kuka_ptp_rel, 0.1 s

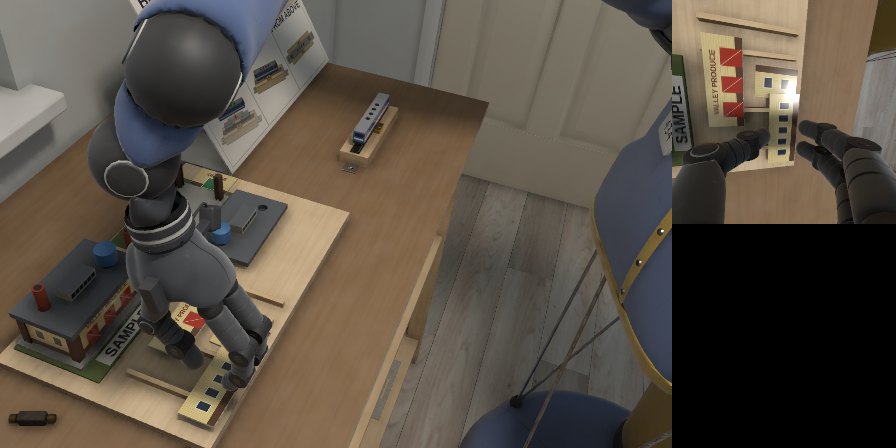R joints 120 -3 -119 89 -55 42 24, 684 232 60, -21 6 -98, -92 31 22, 35, tips 0 -29 177, 15 28 178, -15 28 178. Torso joints 499. Camera 562 670 667, 0 -74 -67, -100 -6 6

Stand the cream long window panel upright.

PTP_REL {A1 -0.29, A2 0.02, A3 0.04, A4 0.29, A5 0.12, A6 -0.62, A7 0.22}
GRIP(35.0)
